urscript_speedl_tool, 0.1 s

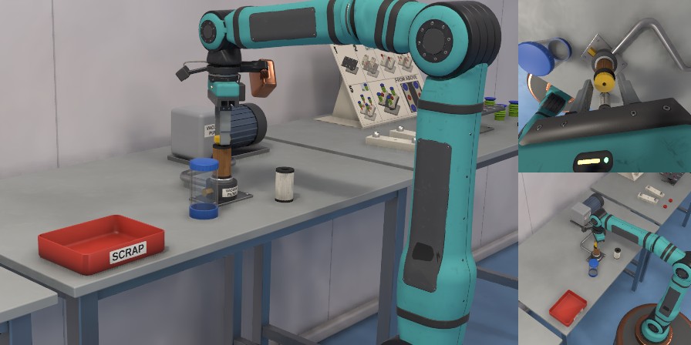R -69 391 1797, 0 100 0, -23 0 97, 44. Camera 530, 1 25 97, 100 -2 0

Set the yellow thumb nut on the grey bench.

speedl(in_tool([-0.004, 0.000, -0.008, -0.04, 0.06, -1.00]), a=5)
rq_move(196)
